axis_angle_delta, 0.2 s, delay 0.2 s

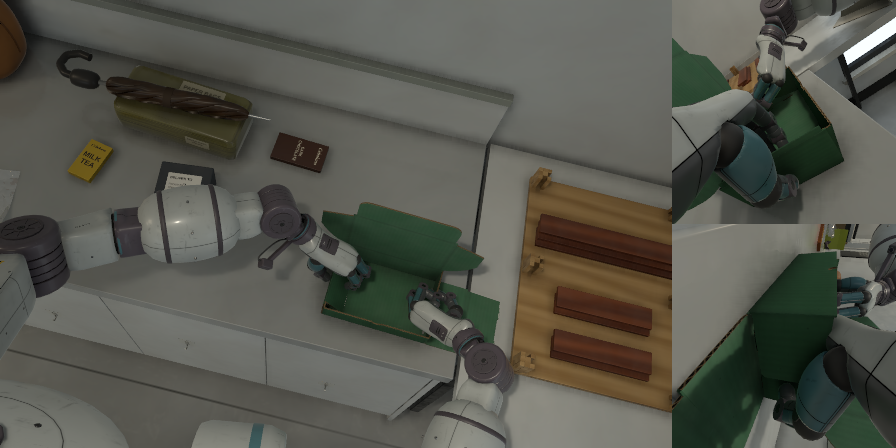R 518 -538 36, 85 -17 -50, 19 98 0, 0, tips 24 45 133, 28 64 134, 8 56 78. L 516 -319 45, -4 -15 -99, 19 97 -15, 34, tips 22 -32 152, 29 -86 154, 6 -87 154. Base. Camera 32 -229 1342, 43 -5 -90, 7 -99 9

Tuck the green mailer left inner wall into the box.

right position: 0.0 0.1 -0.3; rotation: -0.26 -0.67 0.70 0.3; thumb: 0.3 1.9 -1.1; index: 0.4 -1.6 -1.1; middle: 0.0 0.0 0.1
left position: 0.2 0.7 -0.6; rotation: 0.96 -0.27 0.00 1.8; gripper: 2.9; thumb: 0.0 -0.3 -0.1; index: 0.0 0.3 0.0; middle: 0.0 0.2 0.0
base: 0.0 0.0 0.0
